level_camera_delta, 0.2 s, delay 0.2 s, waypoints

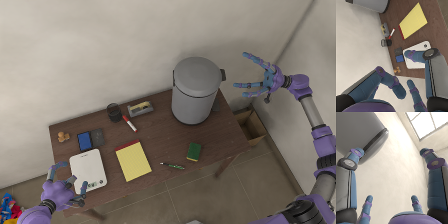R 384 980 717, -98 -14 11, 13 -99 -9, 195, tips 0 -110 179, 109 0 179, 0 109 179, -109 0 179. L -382 1120 275, 20 61 77, 66 50 -56, 100, tips 0 60 179, -26 0 116, 0 -60 179, -85 0 179. Camera 1434, 2 89 46, 100 -2 0

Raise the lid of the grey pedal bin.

R495519528493507518500t500500500i500500500m500500500r500500500 L475510514507505521499t500500500i501500498m500500500r499500500
